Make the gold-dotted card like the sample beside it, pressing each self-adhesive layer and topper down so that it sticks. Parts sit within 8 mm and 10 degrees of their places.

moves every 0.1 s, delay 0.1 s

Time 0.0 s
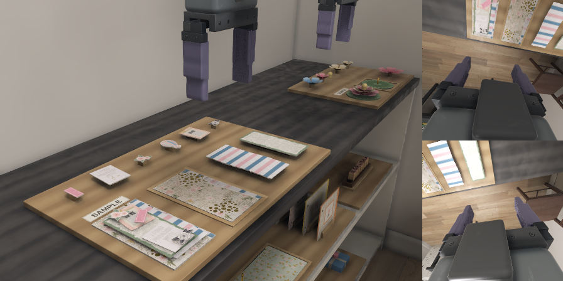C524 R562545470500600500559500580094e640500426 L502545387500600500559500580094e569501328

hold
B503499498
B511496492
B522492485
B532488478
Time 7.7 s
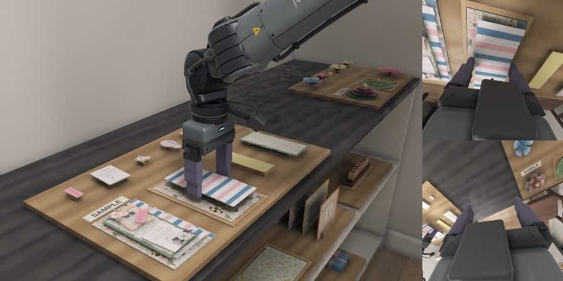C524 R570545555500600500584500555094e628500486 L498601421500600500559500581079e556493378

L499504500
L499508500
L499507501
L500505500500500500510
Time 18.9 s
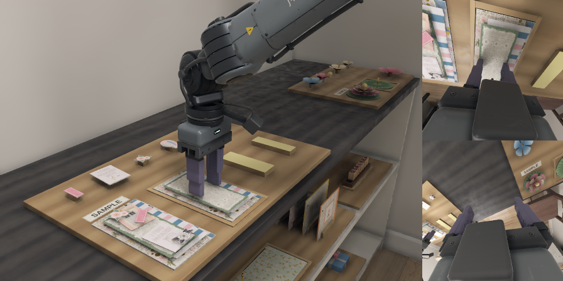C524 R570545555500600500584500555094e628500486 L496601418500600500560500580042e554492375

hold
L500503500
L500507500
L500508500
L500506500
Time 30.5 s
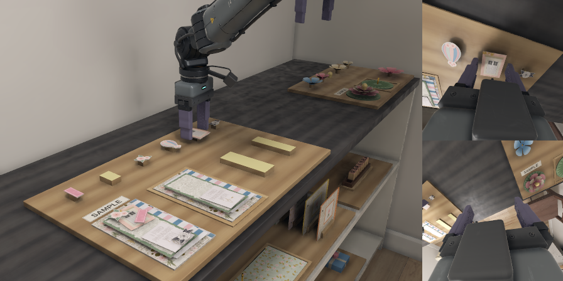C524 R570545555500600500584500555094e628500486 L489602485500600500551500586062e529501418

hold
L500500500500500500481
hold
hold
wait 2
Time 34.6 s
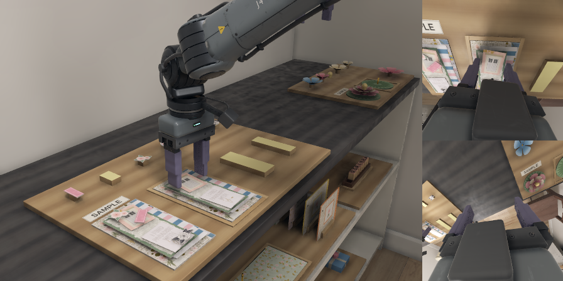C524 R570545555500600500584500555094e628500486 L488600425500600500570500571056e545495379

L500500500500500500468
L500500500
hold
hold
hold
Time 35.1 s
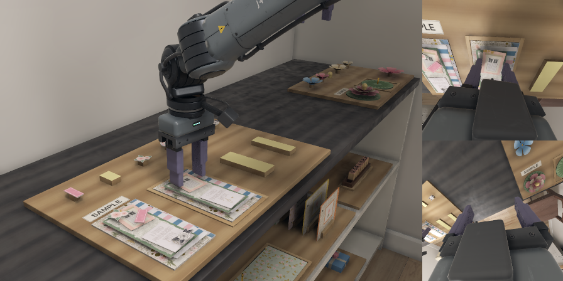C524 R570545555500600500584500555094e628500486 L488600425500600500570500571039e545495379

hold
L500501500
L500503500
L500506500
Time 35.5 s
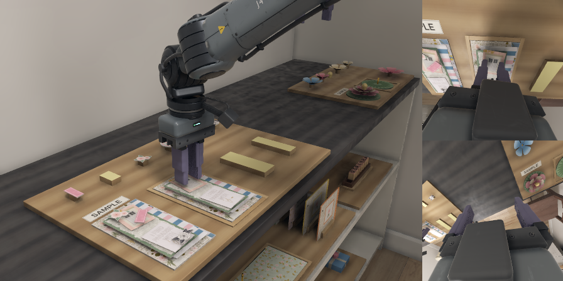C524 R570545555500600500584500555094e628500486 L488601425500600500570500571024e545495379

L500507500
L500507500
hold
hold
L500493500
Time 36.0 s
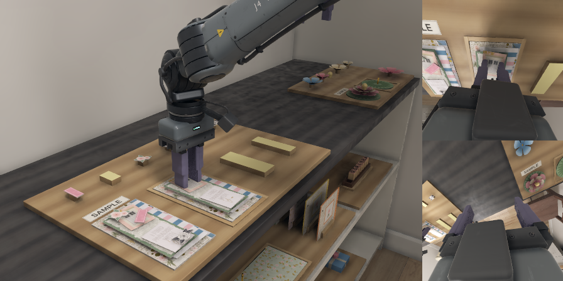C524 R570545555500600500584500555094e628500486 L488602425500600500570500571024e544496379

L498480500500499500507
L485472497500498500500
L470472493500498500500
L457482490500497500500
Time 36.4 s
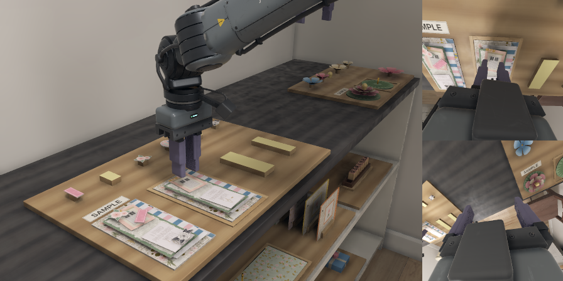C524 R570545555500600500584500555094e628500486 L485595425500600500569500572024e547495379

L451494489500496500500
L448498488500496500500
L448498488500496500500
L449499488500496500500
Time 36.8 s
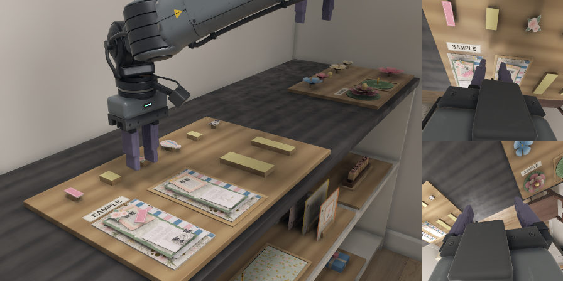C524 R570545555500600500584500555094e628500486 L464590420500600500566500576031e537499387

L451499488500496501500
L457500490500497501500
L467502492500498500500
L479505495500498500500
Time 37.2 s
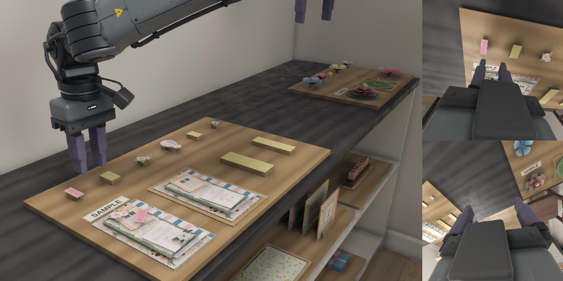C524 R570545555500600500584500555094e628500486 L443590416500600500561500579031e519498392

L489506497
L496504499
L499502500
hold
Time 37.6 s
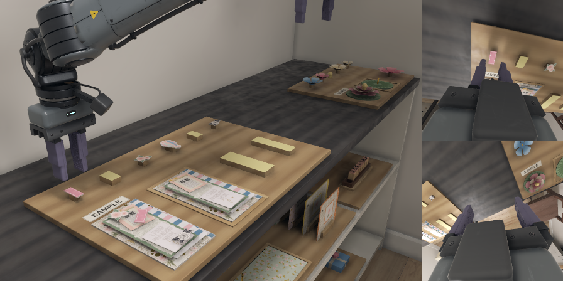C524 R570545555500600500584500555094e628500486 L437592414500600501560499580031e512497393

hold
L500507500
L501515500
L501519500
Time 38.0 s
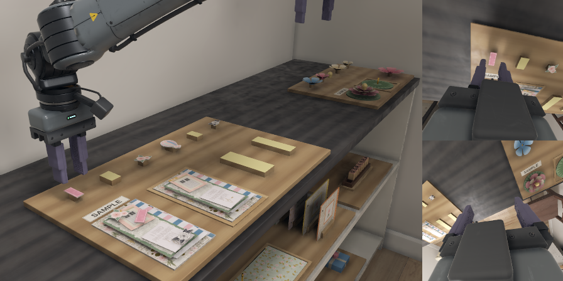C524 R570545555500600500584500555094e628500486 L437594414500600500560500580031e511497393

L500519500500499500500
L500514500
L500509500
hold
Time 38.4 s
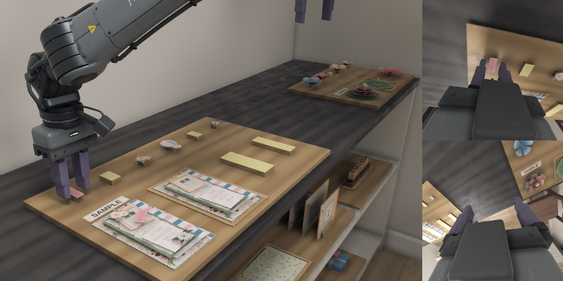C524 R570545555500600500584500555094e628500486 L437602414500600500559500581031e507496394

hold
L501500499499500500481
hold
L500500500500500500500
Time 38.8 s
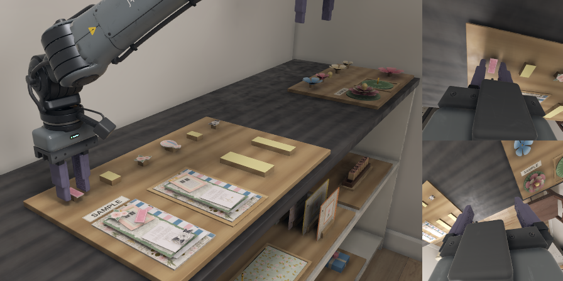C524 R570545555500600500584500555094e628500486 L437602414500600500559500581031e506496395

hold
hold
hold
hold
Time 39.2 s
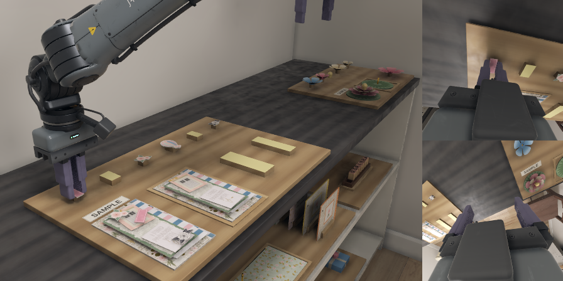C524 R570545555500600500584500555094e628500486 L437602414500600500559500581015e506496395

hold
L504490502500502500500
L510480503500505500500
L521482504500510500500
L531490506500515500500
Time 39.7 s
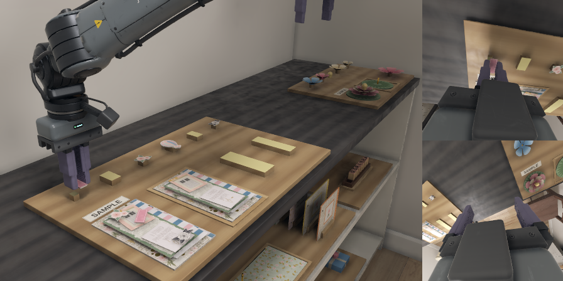C524 R570545555500600500584500555094e628500486 L440597415499600500564500577015e511497393

L535497507500518500500
L535500507500518499500
L535500508501518499500
L536500508501518500500
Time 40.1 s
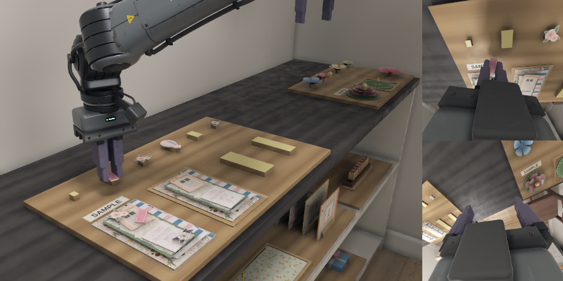C524 R570545555500600500584500555094e628500486 L455595418500600500582500558015e522498386

L536501507500517500500
L534501507500517500500
L534500508500518500500
L535500507500518500500
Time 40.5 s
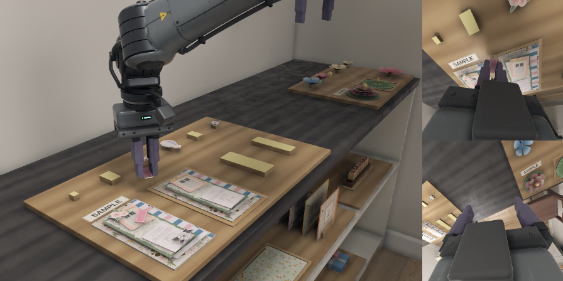C524 R570545555500600500584500555094e628500486 L471595421499600500594501533015e531496378

L534500507500517500500
L532500507500516499500
L528503506500514499500
L524506505500512500500
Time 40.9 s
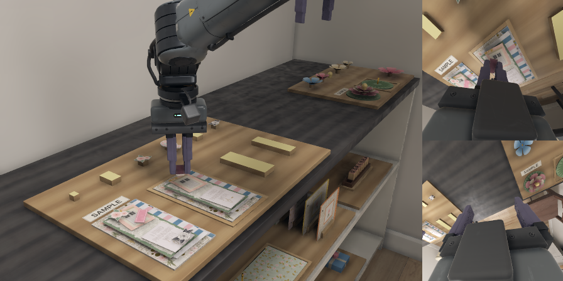C524 R570545555500600500584500555094e628500486 L486595424500600500600500508015e535492370

L515508503501508500500
L507509501500504500500
L502505500500501500500
hold
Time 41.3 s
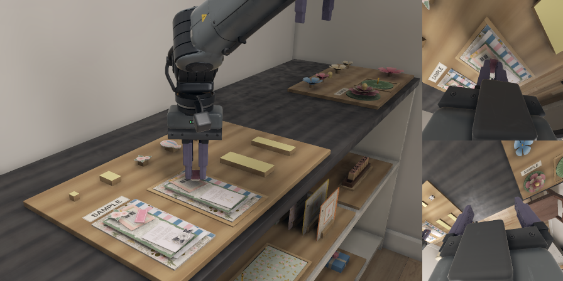C524 R570545555500600500584500555094e628500486 L492599425500600500600500497015e534491367

L500500500
hold
L500501500
L500505500
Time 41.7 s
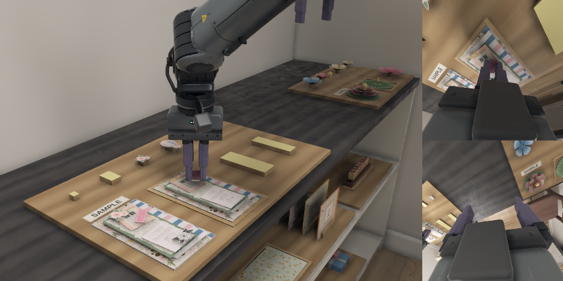C524 R570545555500600500584500555094e628500486 L492599425500600500600500498015e533491367

L499508500
L499507500
L499505500500500500510
L500503500500500500509
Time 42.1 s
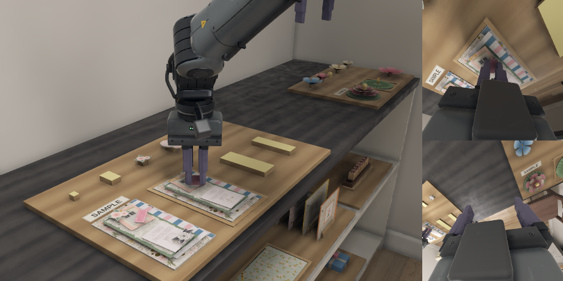C524 R570545555500600500584500555094e628500486 L491602425500600500600500498015e532492368

hold
hold
hold
hold
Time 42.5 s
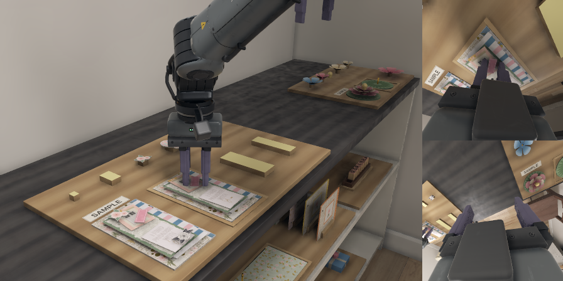C524 R570545555500600500584500555094e628500486 L491602425500600500600500498025e532492369

L501499500
L501495500
L500492500
L499494500
hold
